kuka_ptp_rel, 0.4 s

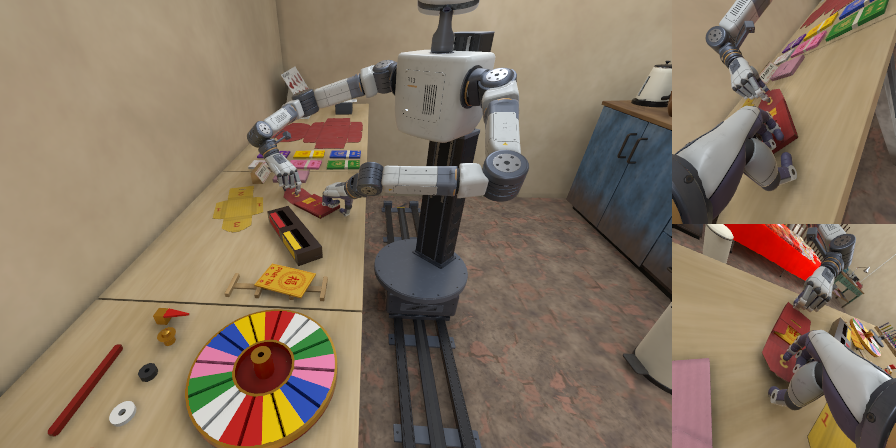R joints 67 46 -75 75 116 -71 -78, 563 -207 17, -1 8 -100, -11 99 8, 30, tips 16 16 124, 15 78 121, 6 43 69, -10 41 61, -21 40 55. L joints 60 35 -76 92 100 -44 -46, 522 1 6, 3 -26 -97, -9 96 -26, 11, tips 17 -28 106, 17 -65 108, 6 -43 74, -10 -40 66, -22 -39 60. Torso joints 615. Base. Camera 1077 698 525, -52 -66 -54, -77 64 -4

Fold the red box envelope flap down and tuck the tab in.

R: PTP_REL {A1 1.57, A2 -0.52, A3 -2.80, A4 1.41, A5 -2.13, A6 1.66, A7 2.32}
R: GRIP(48.2)
R: SET_thumb({thumb_x -2.4, thumb_y -3.0, thumb_z -3.9})
R: SET_ring({ring_x 0.0, ring_y -0.1, ring_z 1.3})
R: SET_little({little_x -0.4, little_y -1.0, little_z 0.6})
L: PTP_REL {A1 0.01, A2 -0.05, A3 -0.01, A4 -0.06, A5 -0.01, A6 -0.01, A7 0.00}
L: GRIP(12.2)
L: SET_index({index_x -0.1, index_y -1.1, index_z -0.1})
